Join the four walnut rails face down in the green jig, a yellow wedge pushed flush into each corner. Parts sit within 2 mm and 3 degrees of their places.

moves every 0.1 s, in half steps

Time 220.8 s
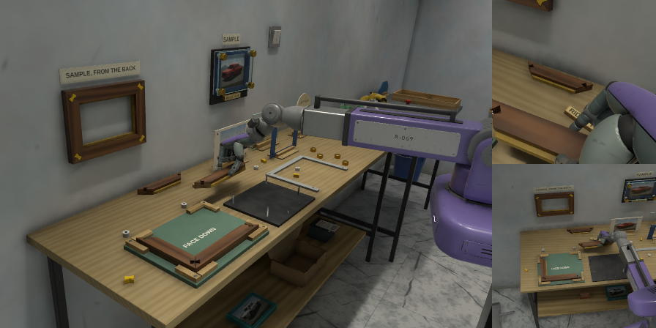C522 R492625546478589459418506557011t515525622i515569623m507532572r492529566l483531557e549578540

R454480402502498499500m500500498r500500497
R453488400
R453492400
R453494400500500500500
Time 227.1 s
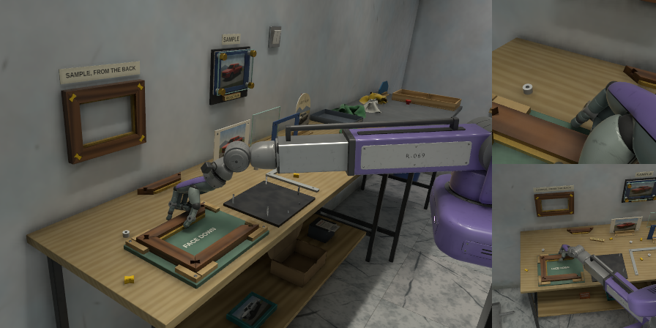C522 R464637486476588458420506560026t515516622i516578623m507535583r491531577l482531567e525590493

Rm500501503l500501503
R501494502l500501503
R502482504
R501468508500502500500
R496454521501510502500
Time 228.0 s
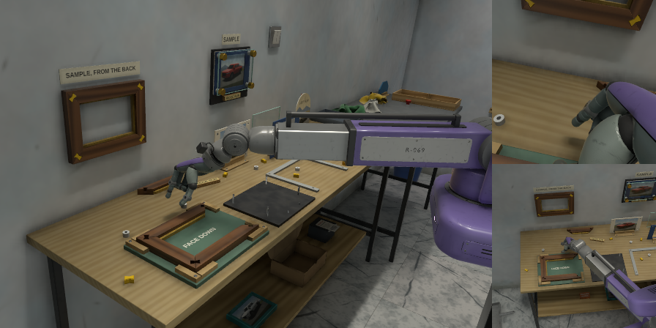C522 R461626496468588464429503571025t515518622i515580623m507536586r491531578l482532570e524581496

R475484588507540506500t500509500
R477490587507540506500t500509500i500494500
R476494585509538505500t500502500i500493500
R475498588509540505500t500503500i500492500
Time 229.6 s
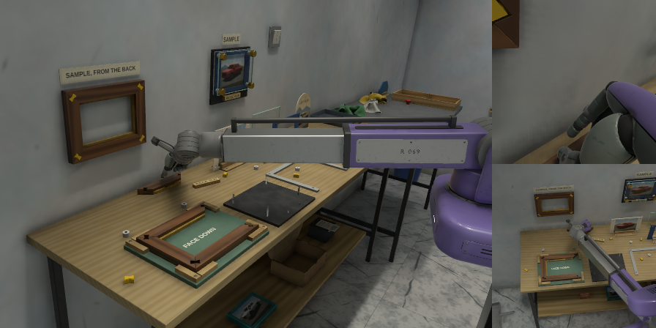C522 R443633554454587520510483598001t515533622i516562622m507536587r491531578l482532570e491593514

hold
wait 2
R502498499
R504502500
R504504500
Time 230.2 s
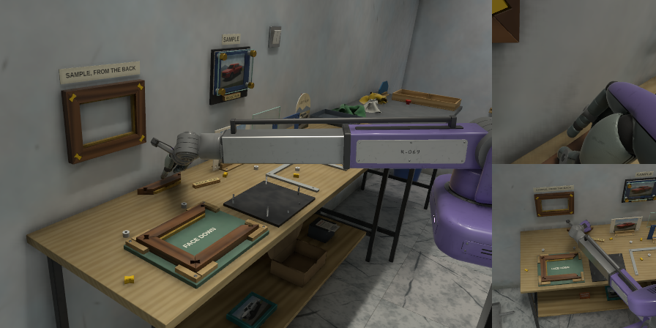C522 R443634554454587520511483598001t515533622i516562622m507536587r491531578l482532570e491594513

R503506501
R503506501
R503506501
R503504501
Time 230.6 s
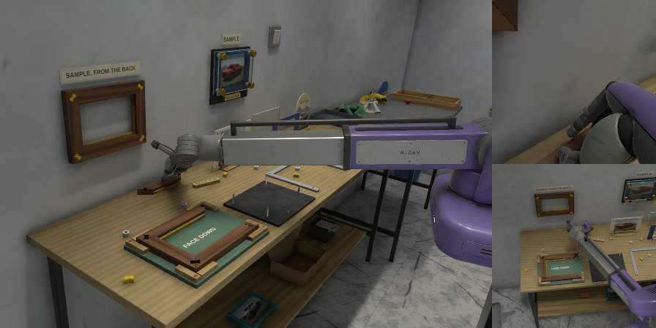C522 R443636554454587520510483598001t515533622i516562622m507536587r491531578l482532570e491595513

R503504501
R503506501
R503496501
R501496502t499498500
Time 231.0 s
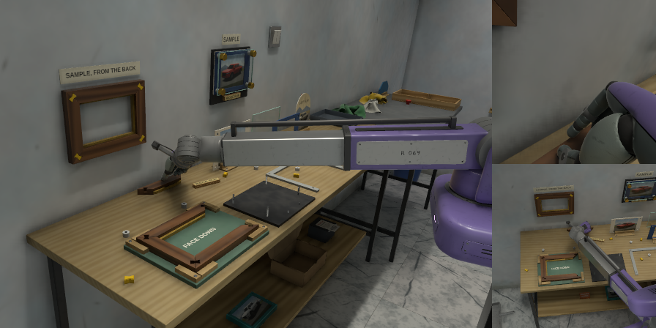C522 R444636554454587520510483598000t516534622i516562622m507536587r491531578l482532570e492596513

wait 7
Rt499500501
hold
R503498501
R506500499
R511500495t499499500
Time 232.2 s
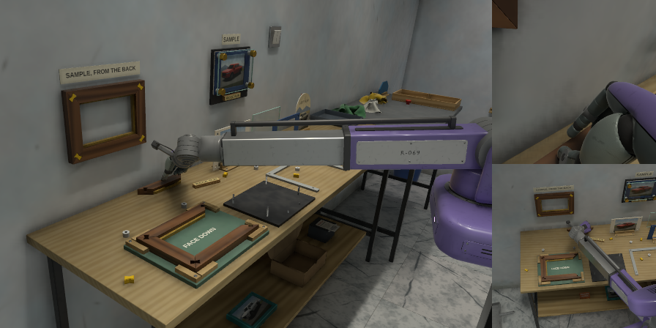C522 R444636554454587520510483598000t516534622i516562622m507536587r491531578l482532570e492596513

R514500492t499498500
R516500491t498497500
R516498491
R514498492
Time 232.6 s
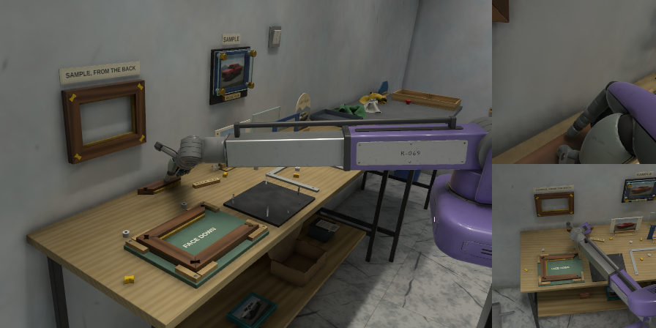C522 R446636552454587520511483598000t516534622i516562622m507536587r491531578l482532570e494596512

R514500492
R514500492t498497501
R516500491t497496501
R514498492
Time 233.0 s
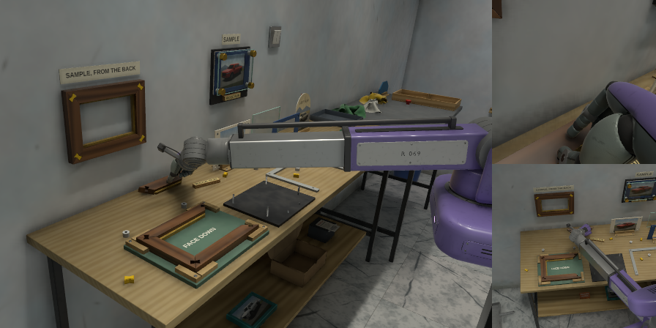C522 R449636551454587520511483598002t515532622i516562622m507536587r491531578l482532570e497596510

R511498495t499499500
Rt501501500
Rt502502500
Rt501502500
hold
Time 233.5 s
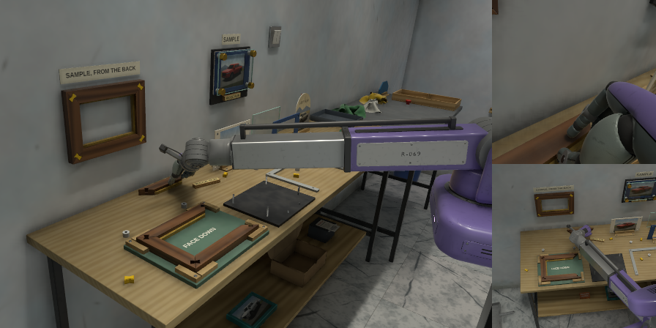C522 R450637550455587520511483598001t515533622i516562622m507536587r491531578l482532570e498596509

hold
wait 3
R503486501500496500500
R503474501498492501500
R503468501496484502500
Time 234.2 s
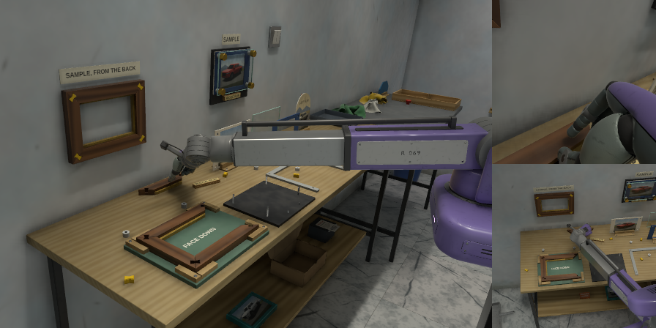C522 R450633550454587518507483598001t515533622i516562622m507536587r491531578l482532570e499594510

R503472501496478500500t500495500i499505501
R503478501493470499500t500492500i499509501
R503480501491466500500t500489500i499511501
R503484501491464500500t500489500i500511500
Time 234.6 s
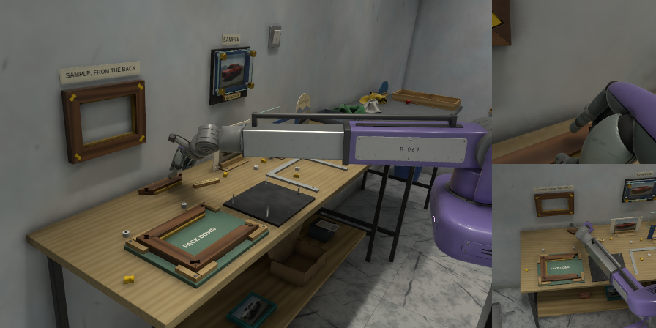C522 R450630549452588504486488598015t515524622i515572623m507536587r491531578l482532570e505589515

R503486501491464500500t500491500i500509500
R503488501493464499500i500505500
R501490502493464499500
R501492502492464497500
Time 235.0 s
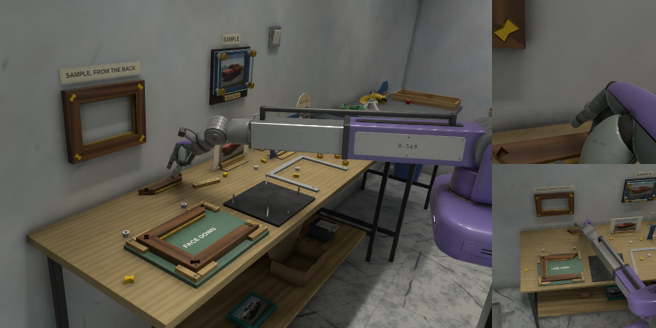C522 R450628549454588489465493593025t515517622i515578623m507536587r491531578l482532570e510586524

R500492500492462497500
R500494500492462497500
R500496500492462497500
R501498502493464494500
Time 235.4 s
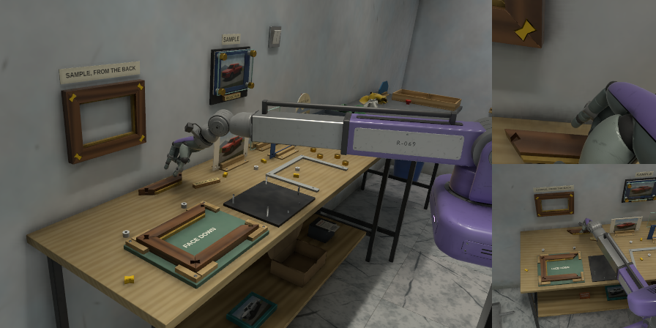C522 R449628548462588472439499579026t515517622i515578623m507536587r491531578l482532570e512584533

R500500500493464494500
R500502500494468496500
R500504500497472497500
R501504502497478497500
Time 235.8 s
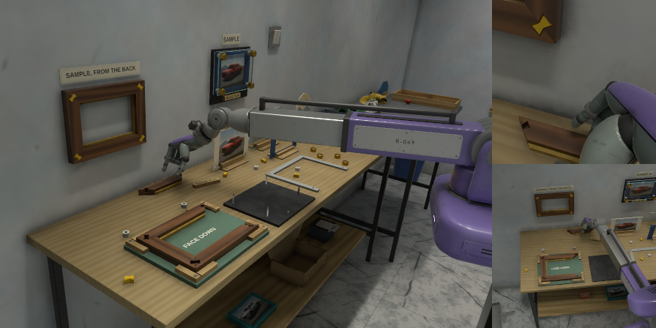C522 R449629547472588462424504565026t515517622i515578623m507536587r491531578l482532570e510583542

R500506500497482497500
R502508499497488499500
R502508499499494498500
R503504501
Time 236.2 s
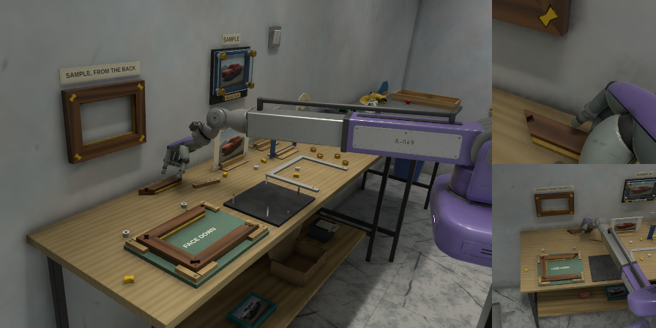C522 R449630547477588459419506559026t515517622i515578623m507536587r491531578l482532570e509584545

hold
hold
hold
R492508508t500494500i500506500
R484518514501498502500
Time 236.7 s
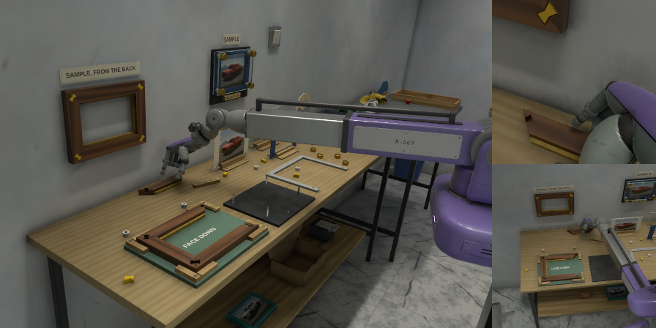C522 R449631548477588459419506559027t515516622i515580623m507536587r491531578l482532570e508585546

R483524516
R490524511
R496522506
R501520502t500503500i500499500
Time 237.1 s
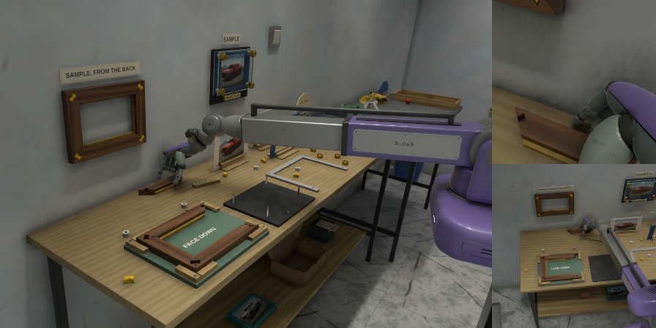C522 R446637550477588459419506558034t515511622i515584623m507536587r491531578l482532570e505590548

R503516501t500506500i500496500
R502510499t500509500i500492500
R502504499t500510500i500490500
R502502499i500490500
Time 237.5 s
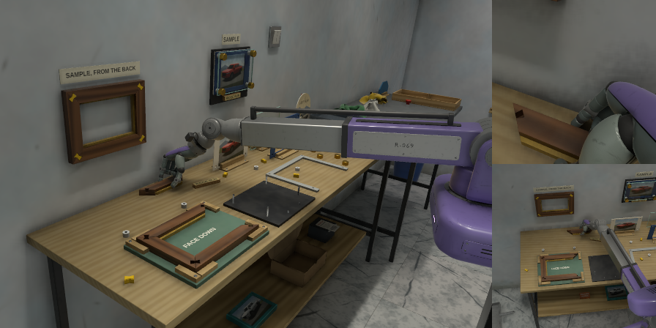C522 R446639550476588459419505558022t515520622i515577623m507536587r491531578l482532570e505592548

Ri500502500
Rt500503500i500505500
hold
Rt500500499i500496500
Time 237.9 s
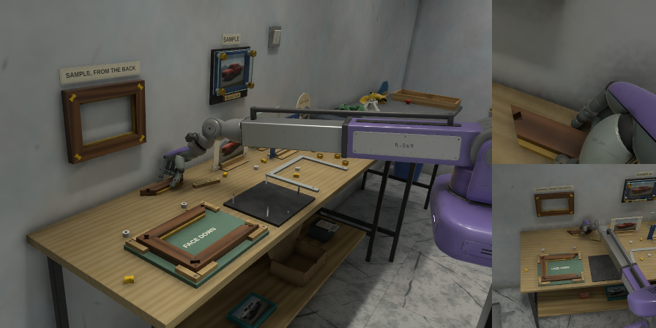C522 R446640550476588459419505558018t515524622i515578623m507536587r491531578l482532570e506593548

Rt500504498i500489499m500500498r500499499l501500500
Rt501509497i501486498m500498496r500499496l501499497
Rt501511497i501486498m500498496l502499496
R503492501t501511497i501489498m500498496r500499496l502499496
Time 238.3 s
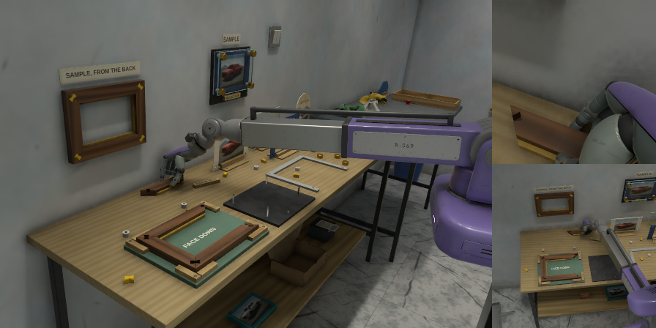C522 R446640550476588459419505558012t515526621i515570623m507534583r492531575l483531567e506593548

R503484501i501490499m500498496r500499496l502500496
R502470499499502503500m500498496r500499496l501499496
R503454497498504501500m500499496r500499496l501499496
R508444488500512500500i502489498m500499496r500499496l501499496
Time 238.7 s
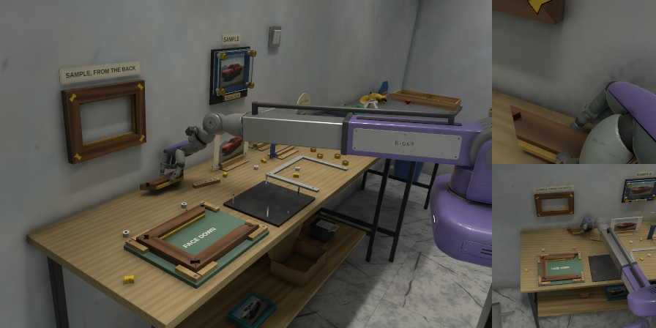C522 R446635550475588459420505559011t515526621i515571623m507533579r492529572l484530562e506589547

R512442477502522499500m500499496r500499496
R516448467502530499500m500499496r500499496
R521460458501536497500m500499496r500499496l500501499
R524472456499538498500
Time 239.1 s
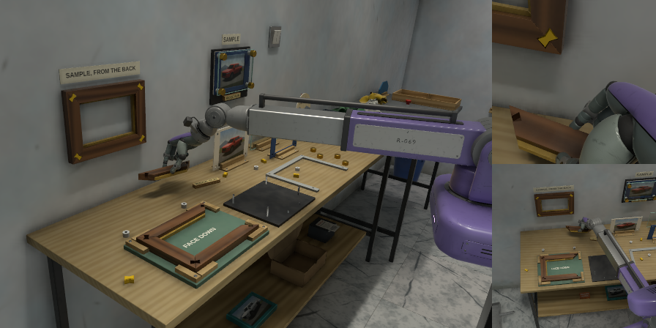C522 R449624542468588466435506576010t515526621i516571623m507531574r492528567l484530558e509580535

R527480453500538500500m500500497r500500497l500501499
R530486454502538499500
R534490454501540497500
R536492453501540497500m500501498r500500497
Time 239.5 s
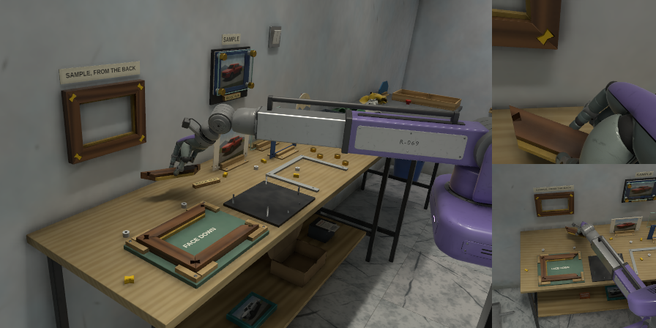C522 R455622534461589476458506591010t515526621i516571623m507532571r492528566l483531557e513577519

R538492452499540498500
R542494453499538498500
R546496451499538498500
R550498449501540497500
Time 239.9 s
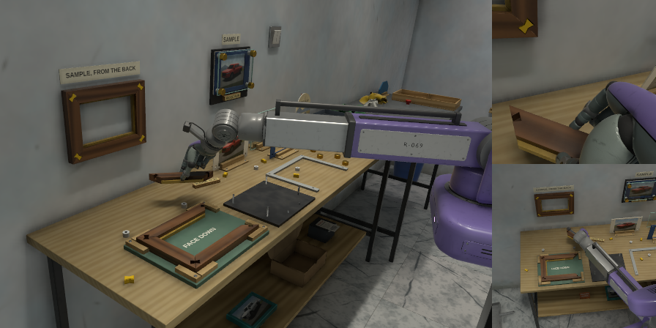C522 R463621524456589488484506599010t515526621i516571623m507532570r492528565l483531557e517576503

R551498451501540497500
R554500450499540498500
R559502450498538496500
R560506449498538496500
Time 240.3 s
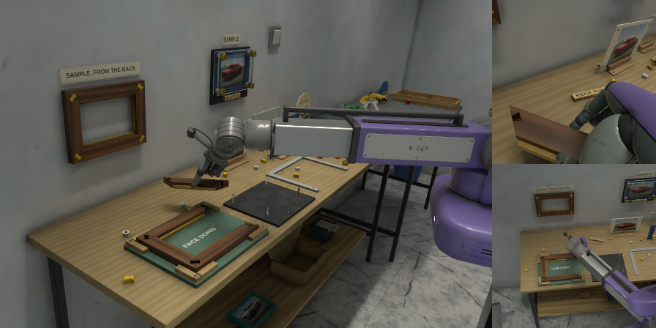C522 R474622514456590500512506599010t515526621i516571623m507532570r492528565l483531557e521576488

R562508448498538496500
R564508447498540496500
R569510448498540496500
R568514450497536497500
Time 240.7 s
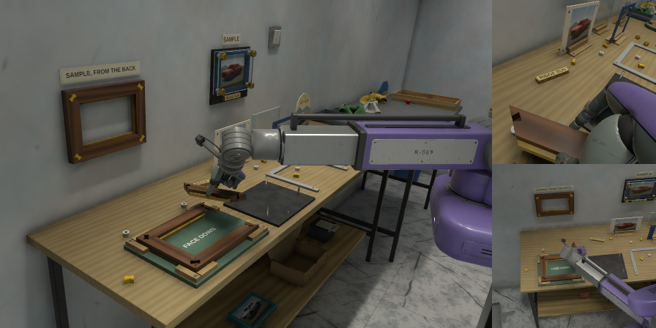C522 R485623505458590511535506593010t515526621i516571623m507532570r492528565l483531557e524577475

R561516455497532497500
R550516465498526496500
R539518474498520496500
R527518482497512497500t502510498r500501498
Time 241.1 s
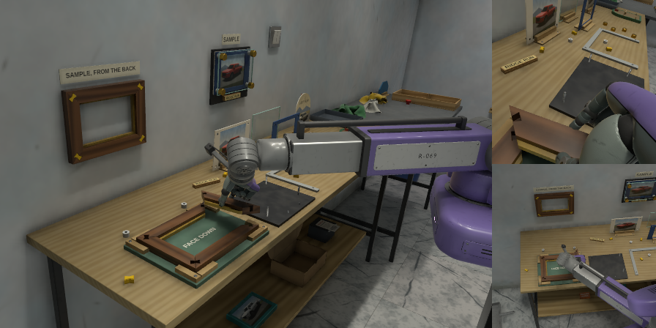C522 R496627497461590518554506584010t515526621i516571623m507532570r492528565l483531557e528580467

R517514490497508499500
R509510496
R505504498499502498500
hold
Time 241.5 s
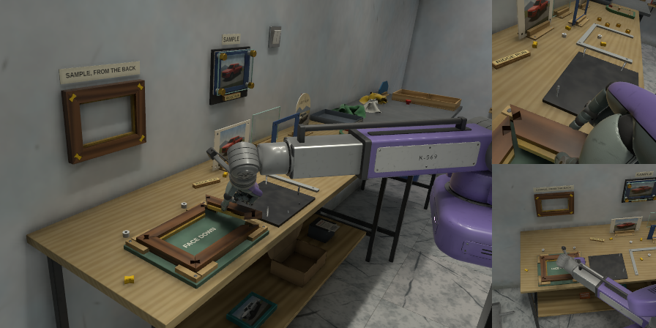C522 R497629496462591519556506583011t516526622i516570623m507532570r492529564l483531557e528582466

R503498501
hold
hold
R501498502
hold
R501498502
R501498502
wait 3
R503500501500498500500
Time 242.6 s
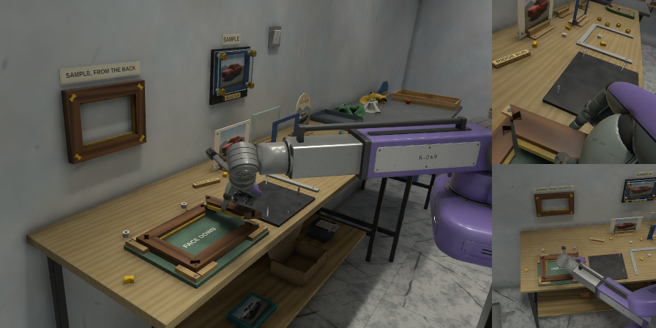C522 R497629496463591518556506583011t516526622i516570623m507532570r492529564l483531557e528582466

R501506502499496498500
R501508502501496497500
R500510500500496500500
R502508499500496500500
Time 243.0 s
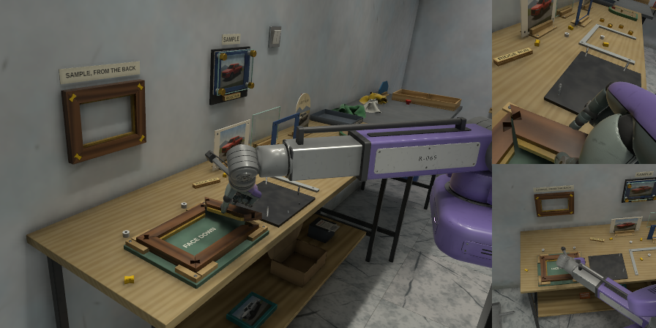C522 R497631496463591518554505584011t516526622i516570623m507532570r492529564l483531557e528583466

R502508499
R502508499
R501510502
R501508502500502500500
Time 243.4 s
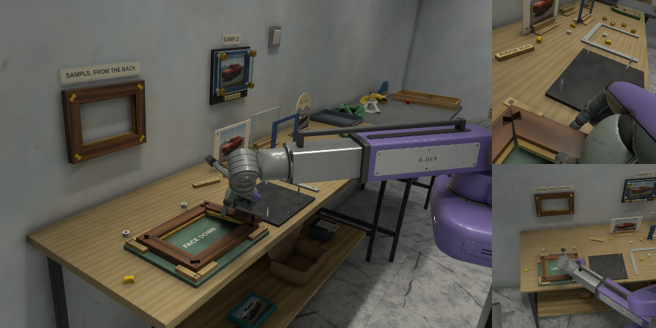C522 R497633496463591517553505585011t516526622i516570623m507532570r492529564l483531557e528585466

R498508501500504500500
R495506498500506500500
R493504499500508500500
R496502500501508502500
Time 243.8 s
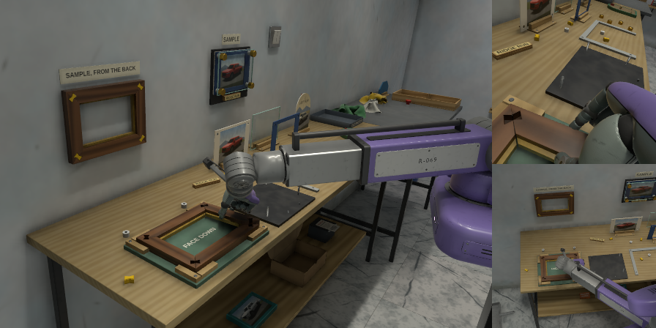C522 R496635496464591519555505583011t516526622i516570623m507532570r492529564l483531557e526587466

R498504501502504504500
R503504501502500505500
R504506500503500507500
R504504500505500506500
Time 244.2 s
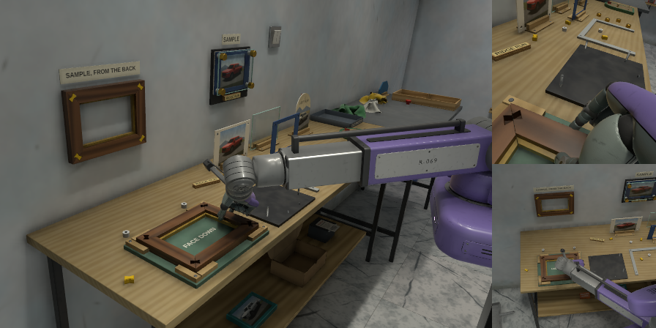C522 R496636496461590521557506582011t516526622i516570623m507532570r492529564l483531557e527588465

R505502502504500505500
R506500504502500504500
R503502503t501512497i501490499
hold
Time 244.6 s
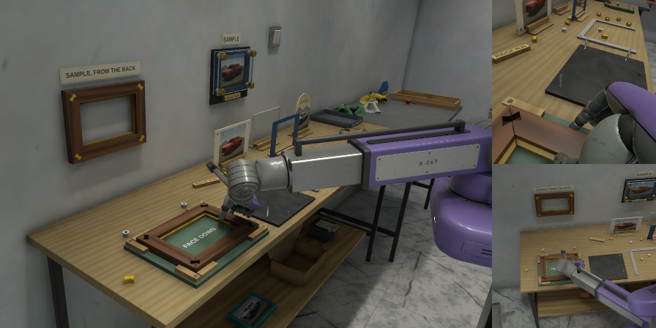C522 R496637496459588523557506582011t516525622i516570623m507532570r492529564l483531557e528590464

hold
hold
hold
R501498502
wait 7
R503500501t500508498i500494499
R503502501t500502500i500498500r500500499l501500500
Rt500499500i500501500r500500499l500500499
Rr499500500l500500501
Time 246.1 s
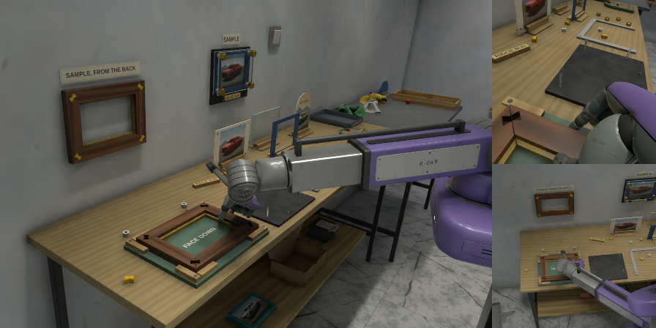C522 R496637496459588523557506582012t516525622i516571623m507532570r493529564l483531556e528590464

Rt499499500i500501500r499500500l500500501
Ri500501500r500500501
Rt499497500i500503500r501500500
Rt499492500i500507500m500500503r500500503l500499504
Rt499490500m500502511r500499505l500499506
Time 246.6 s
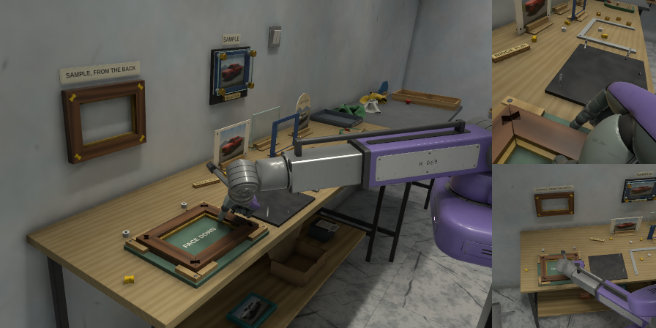C522 R496637496459588523557506582018t516521622i516575623m507532570r493529566l483530558e528590464

Rt499492500m500503510r499502509l499501507
Rt499498500m499503509l500501505
R503490501t500501500m499502507r499503506l500502507
R502476504t500502500i499500500m500501503r499501504l500502506
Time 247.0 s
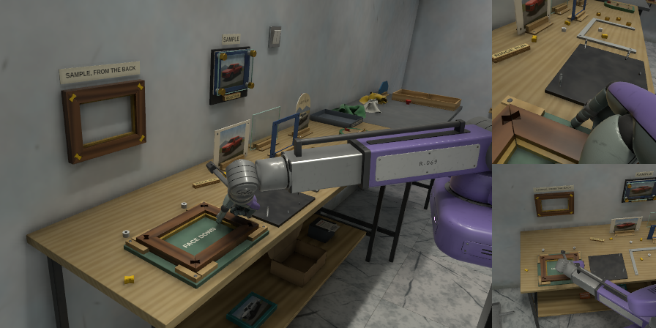C522 R496637496459588523557506582028t515515622i516579623m506535583r492530575l482531566e528590464

R502462514501498502500m500501503l500501502
R501450532500496500500m500501502r500500501l500501502
R502450558500492500500t500503500i500499500m500500503l500500502
R500460588502488499500t500504500i500496500m500500502
